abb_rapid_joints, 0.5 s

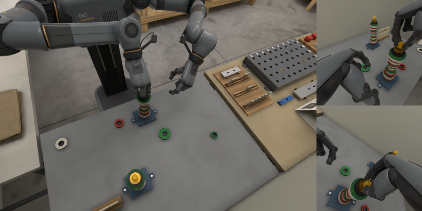R joints 104 47 -84 117 70 -85 103, 538 36 1038, 0 1 -100, 99 -15 0, 9, tips 17 31 124, 24 58 125, 6 56 124, -14 43 56. L joints 36 79 -26 117 105 -58 29, 533 173 993, -29 -49 -82, -91 40 9, 39, tips 17 -8 116, 27 -84 117, 6 -43 75, -13 -40 66. Torso joints 589. Camera 873 -102 1555, -42 27 -87, 45 89 6
T_ROB_R: MoveAbsJ [103.5,46.9,-83.5,117.1,70.1,-85.4,102.8], vmax, fine, tool0;
T_ROB_R: g_MoveTo 9.3;
T_ROB_R: Set_thumb [16.6,31.2,123.6];
T_ROB_R: Set_index [24.5,57.7,124.6];
T_ROB_R: Set_middle [5.6,56.3,124.4];
T_ROB_R: Set_ring [-13.5,42.7,56.4];
T_ROB_L: MoveAbsJ [35.9,78.9,-25.9,117.4,105.4,-58.2,29.3], vmax, fine, tool0;
T_ROB_L: g_MoveTo 38.7;
T_ROB_L: Set_thumb [17.2,-8.4,115.9];
T_ROB_L: Set_index [27.2,-83.8,116.7];
T_ROB_L: Set_middle [5.6,-43.3,74.6];
T_ROB_L: Set_ring [-13.1,-40.1,66.4];
Set_torso [588.7];

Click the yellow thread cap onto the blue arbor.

T_ROB_R: MoveAbsJ [103.7,46.8,-83.4,116.8,70.2,-85.5,102.5], vmax, fine, tool0;
T_ROB_R: g_MoveTo 16.5;
T_ROB_R: Set_thumb [16.2,27.6,123.2];
T_ROB_R: Set_index [24.6,62.2,124.8];
T_ROB_R: Set_middle [5.6,60.8,124.9];
T_ROB_R: Set_ring [-13.4,42.7,56.3];
T_ROB_L: g_MoveTo 38.4;
T_ROB_L: Set_thumb [17.2,-8.3,115.9];
T_ROB_L: Set_index [27.0,-83.8,116.7];
T_ROB_L: Set_middle [5.6,-43.4,74.7];
T_ROB_L: Set_ring [-13.1,-40.1,66.5];
